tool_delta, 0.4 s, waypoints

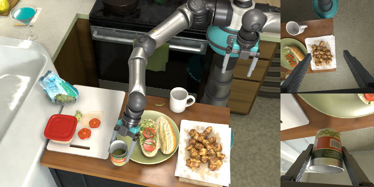R -86 1085 611, -31 82 -48, 84 1 -54, 67. L 350 835 811, 0 100 0, 98 0 -20, 80. Camera 2106, 0 76 65, 100 0 0

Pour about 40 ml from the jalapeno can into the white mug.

R535512417504519508494 L500500500
